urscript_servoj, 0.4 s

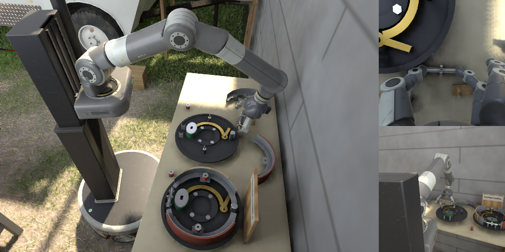R joints 17 57 13 69 -32 85 -102, 657 -86 25, -29 11 -95, 30 95 2, 66, tips 0 -48 176, 30 107 170, 0 42 178, -30 114 166. Torso joints 770. Base. Camera 367 -839 827, 5 69 -73, 100 -7 0
servoj([0.3013, 0.9983, 0.2274, 1.2099, -0.5615, 1.4907, -1.7862])
rq_move(144)
set_thumb([0.000, -0.048, 0.176])
set_index([0.030, 0.107, 0.170])
set_middle([0.000, 0.042, 0.178])
set_ring([-0.030, 0.114, 0.166])
set_torso([0.770])
set_base([0.000, 0.000, 0.0000])

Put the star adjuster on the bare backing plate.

servoj([0.2909, 0.9943, 0.2164, 1.1407, -0.5926, 1.5914, -1.8254])
rq_move(168)
set_thumb([0.000, -0.035, 0.174])
set_index([0.030, 0.098, 0.175])
set_middle([0.000, 0.023, 0.174])
set_ring([-0.030, 0.103, 0.173])
set_base([0.000, 0.000, -0.0002])
